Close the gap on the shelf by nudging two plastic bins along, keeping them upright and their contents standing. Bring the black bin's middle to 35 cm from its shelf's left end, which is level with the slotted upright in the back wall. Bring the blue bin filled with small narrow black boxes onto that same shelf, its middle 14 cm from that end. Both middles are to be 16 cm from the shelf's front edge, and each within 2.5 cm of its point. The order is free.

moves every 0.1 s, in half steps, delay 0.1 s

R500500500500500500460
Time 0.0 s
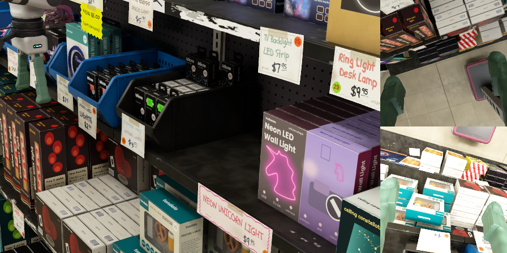C521 R419612568500600500443500582100e392546515 L345596681538590521550499414100e272571686

R501500502503500501460
R501502504505502502460
R505504509508506504500
R507504514511508507500
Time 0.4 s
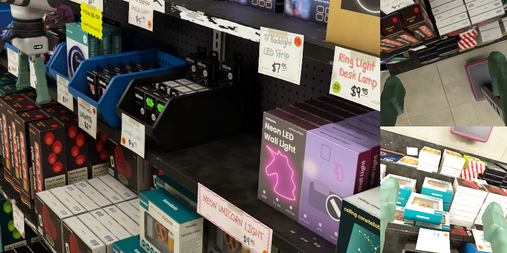C521 R419612568499600503444497583100e393547514 L345596681538590521550499414100e272571686

R511504519514512510500
R516504522519516512500
R522502526522520514460
R526502527522522516460
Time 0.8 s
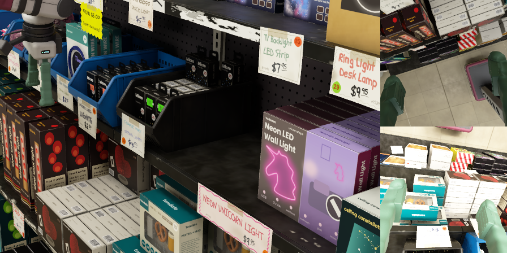C521 R422613573491598516454482587081e397550512 L345596681538590521550499414100e272571686

R531500528522524516460
R533500527524524515460
R534500526524524515465
R534498526522524516500
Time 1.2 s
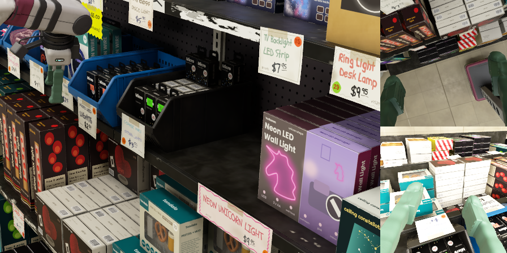C521 R429613579484592535474462589046e403555510 L345596681538590521550499414100e272571686

R533498527522524516500
R530498526524524515500
R530498526524524515500
R527498524524522515500
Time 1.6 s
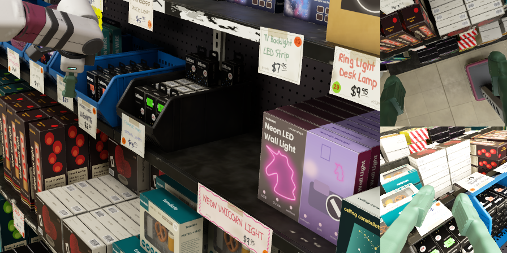C521 R436613585481582554496444583024e408559509 L345596681538590521550499414100e272571686

R525498523526522514500
R522498522526524514500
R522498520524524515500
R521496518524522515500
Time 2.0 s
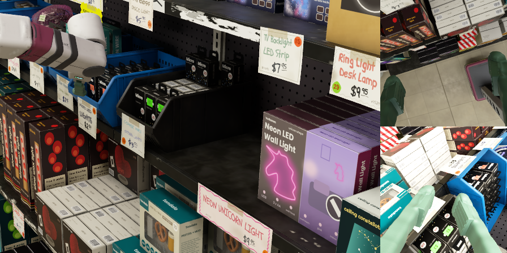C521 R442612590483568572518430570024e411565506 L345596681538590521550499414100e272571686

R520496516524522515500
R520498514524524515500
R519496512525524517500
R520496508525524517500
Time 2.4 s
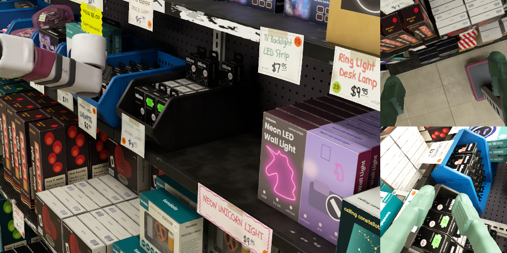C521 R446612594490551585538423551024e413571502 L345596681538590521550499414100e272571686

R519496506522524516500
R518496504522524516500
R518496502523524517500
R517498500521524518500
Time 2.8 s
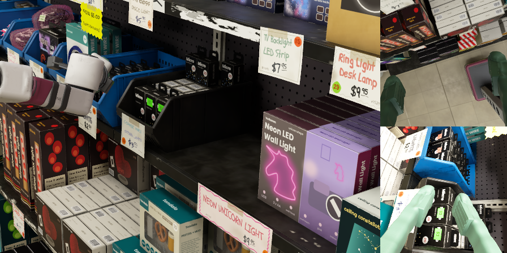C521 R451611595501534594555422528024e413581496 L345596681538590521550499414100e272571686

R517498500521524518500
R516498499522522520500
R516498499522522520500
R516498499522522520500
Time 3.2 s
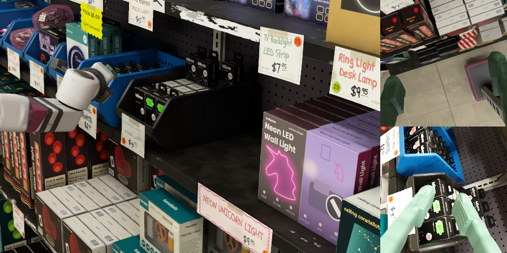C521 R454610595514519597570429504024e412593491 L345596681538590521550499414100e272571686

R516498499522522520500
R517498500522522520500
R522498501524520519500
R524496502524520519500
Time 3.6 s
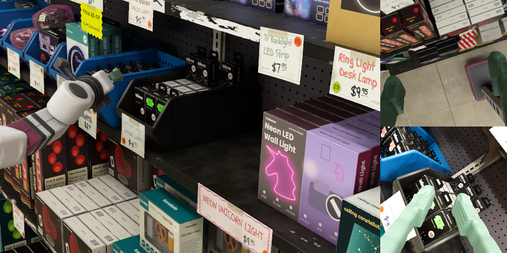C521 R458610594528506596579442480024e412611489 L345596681538590521550499414100e272571686

R530494507524520519500
R537494510524518521500
R546496516524518521500
R552498522524520521500
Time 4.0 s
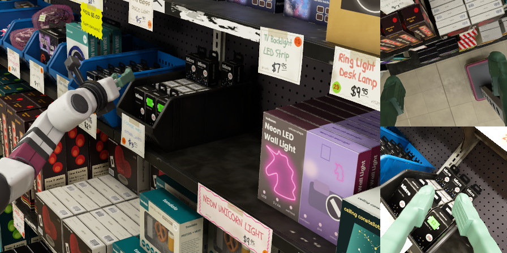C521 R466609596542494591582461459024e413634496 L345596681538590521550499414100e272571686

R559500530522520522500
R567504540519518525500
R566508549515516526500
R562512557511516526500
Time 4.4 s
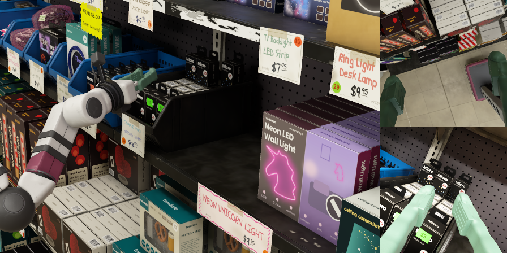C521 R478609602554488583581481445024e417654519 L345596681538590522551499414100e272571686

R551512555506514523500
R538512548503510520500
R525510536501506515500
R516506522499504509500
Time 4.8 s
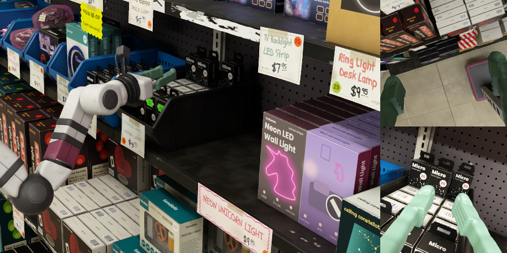C521 R490612616563495577577500437024e421659545 L345596681538590521551499414100e272571686

R508502510499502504500
R503500501
hold
hold
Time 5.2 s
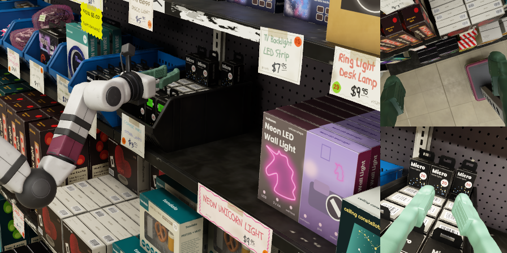C521 R491613618564497577577502436024e421658550 L345596681538590521550499414100e272571686

R500500500
R503502508499502503500
R506504517500502506500
R512506530499502511500
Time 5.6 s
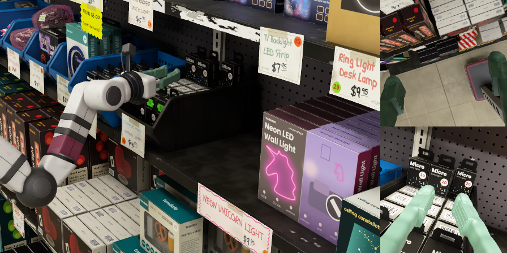C521 R492613619565498576576503435024e421658551 L345596681538590521550499414100e272571686

R516510541496504514500
R514514559493504517500
R513514574490504520500
R505514583487506524500
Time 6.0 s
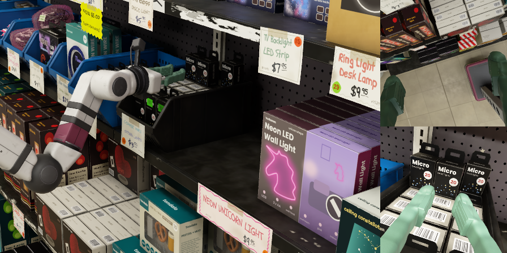C521 R495615630566508574574509433024e422655563 L345596681538590521550499414100e272571686

R497512584483506523500
R491506571481506519500
R485502556482506517500
R484498539484506514500
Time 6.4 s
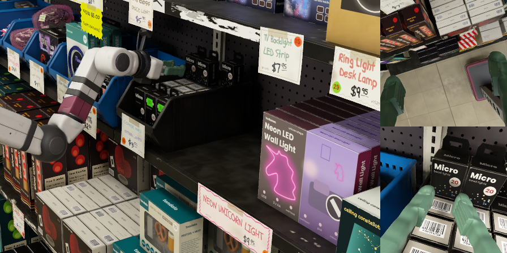C521 R494618648567528569569512429024e422646583 L345596681538590521551499414100e272571686

R484494529487506511500
R487494524488504508500
R489496517491504505500
R495504510495502504500
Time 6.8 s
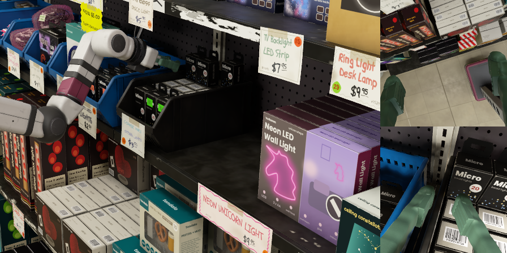C521 R491617654566540563565510425024e420638592 L345596681538590521550499414100e272571686

R500516506
R503524503
R505528502500502500492
R504526501
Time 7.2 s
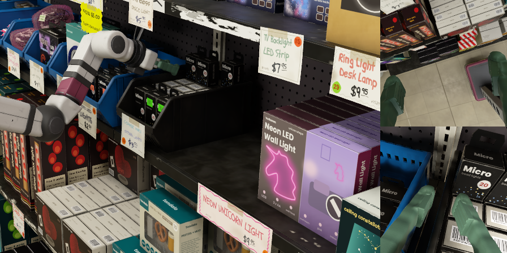C521 R491621656566542562565509424024e419638594 L345596681538590521550499414100e272571686

R503520501
R501510502
hold
hold
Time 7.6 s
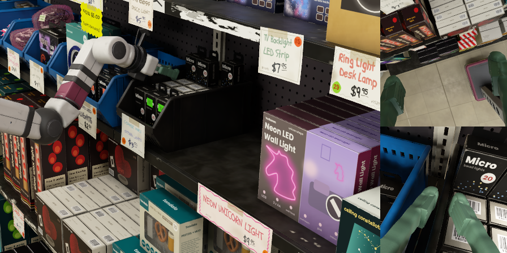C521 R491624656567543561564509424016e418639594 L345596681538590521550499414100e272571686

R500504500499500498484
hold
hold
hold
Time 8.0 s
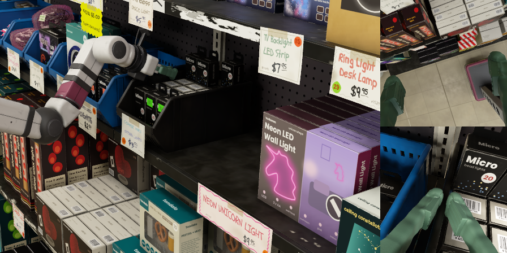C521 R491624656566543561564508424004e418639594 L345596681538590521550499414100e272571686

hold
hold
hold
R502502495501502497500
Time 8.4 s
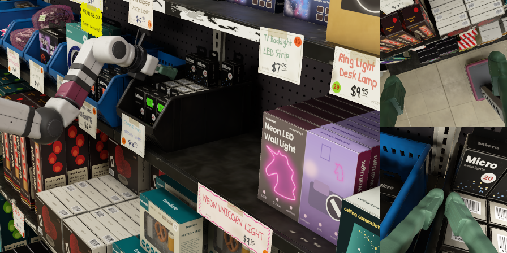C521 R491624656566543561564508424004e418639594 L345596681538590521550499414100e272571686

R506502487501504496500
R512502475498506494500
R517504464497504492500
R521504457496504493500 L502498495
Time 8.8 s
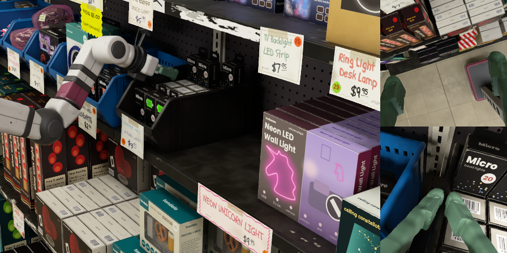C521 R492624653569544558562506422003e418640593 L344596681538590521550499414100e272571686

R527504455497506492500
R531504454497504492500
R534504452497504492500
R539504448
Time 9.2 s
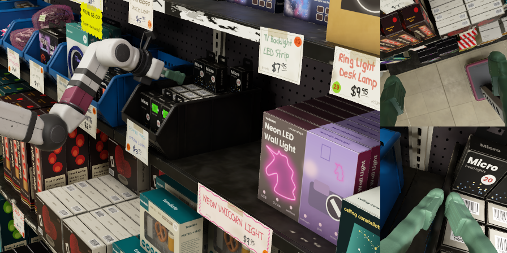C521 R497624644571544556561503421003e422641588 L345596681538590521550499414100e272571686

R542504445
R542504445498502494500
R539504448497506492500
R534504457495510491500
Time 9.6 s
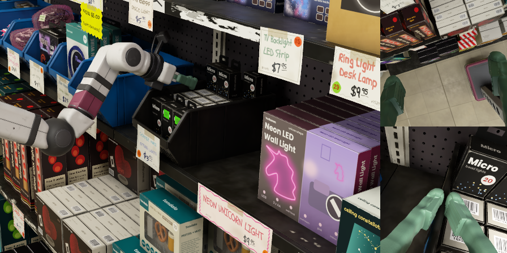C521 R506624633572544553559500419003e427641579 L344596681538590521550499414100e272571686

R529504467492510490500
R527504467490514489500
R526504466490516489500
R525504468492512490500 L502500499
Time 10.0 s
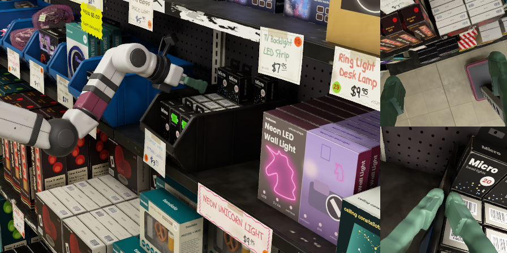C521 R511624626577544546554495416004e429639577 L345596681538590521550499414100e272571686

R527504467495508491500
R522504473496506493500
R517504481
hold
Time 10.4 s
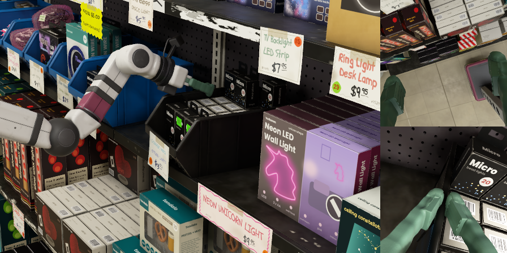C521 R516624620581544538547489412004e431639575 L345596681538590521550499414100e273571686

R504504499
hold
hold
R502504499501500496500
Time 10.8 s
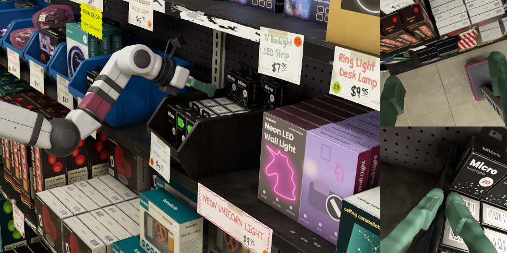C521 R516624619581544538547489413004e431638574 L345596681538590521550499414100e273572686

R504504499503498497500
R506504494506496498500
R509504490506494500500
R511504490508492499500
